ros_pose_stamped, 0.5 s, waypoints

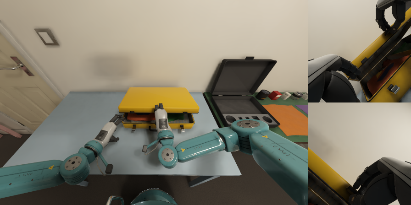R 483 -17 173, 85 6 -53, 53 4 85, 10, tips 16 34 124, 21 61 123, 5 57 124. L 414 175 117, 59 -16 -79, -76 21 -62, 90, tips 15 6 124, 21 -99 125, 4 -99 126. Base. Head 1 46. Camera 150 1 580, 70 1 -72, 1 -100 0
right_pose: {position: {x: 0.4830, y: -0.0165, z: 0.1734}, orientation: {x: 0.595, y: 0.641, z: 0.356, w: 0.331}}
right_gripper: {position: 0.0099}
right_thumb: {thumb_x: 0.0158, thumb_y: 0.0342, thumb_z: 0.1238}
right_index: {index_x: 0.0211, index_y: 0.0615, index_z: 0.1230}
right_middle: {middle_x: 0.0047, middle_y: 0.0569, middle_z: 0.1241}
left_pose: {position: {x: 0.4136, y: 0.1754, z: 0.1171}, orientation: {x: -0.572, y: 0.753, z: -0.259, w: 0.198}}
left_gripper: {position: 0.0901}
left_thumb: {thumb_x: 0.0150, thumb_y: 0.0059, thumb_z: 0.1243}
left_index: {index_x: 0.0213, index_y: -0.0991, index_z: 0.1255}
left_middle: {middle_x: 0.0036, middle_y: -0.0992, middle_z: 0.1256}
base: {forward: 0.0000, left: 0.0000, turn_left: 0.000}
head: {pan: 0.009, tilt: 0.801}

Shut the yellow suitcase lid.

right_pose: {position: {x: 0.4773, y: -0.0171, z: 0.1273}, orientation: {x: 0.590, y: 0.649, z: 0.356, w: 0.322}}
right_gripper: {position: 0.0397}
right_thumb: {thumb_x: 0.0156, thumb_y: 0.0240, thumb_z: 0.1246}
right_index: {index_x: 0.0210, index_y: 0.0829, index_z: 0.1258}
right_middle: {middle_x: 0.0036, middle_y: 0.0759, middle_z: 0.1255}
left_pose: {position: {x: 0.4141, y: 0.1755, z: 0.1168}, orientation: {x: -0.572, y: 0.753, z: -0.259, w: 0.197}}
left_gripper: {position: 0.0898}
left_thumb: {thumb_x: 0.0150, thumb_y: 0.0058, thumb_z: 0.1244}
left_index: {index_x: 0.0212, index_y: -0.0982, index_z: 0.1254}
left_middle: {middle_x: 0.0037, middle_y: -0.0994, middle_z: 0.1256}
head: {pan: 0.009, tilt: 0.803}
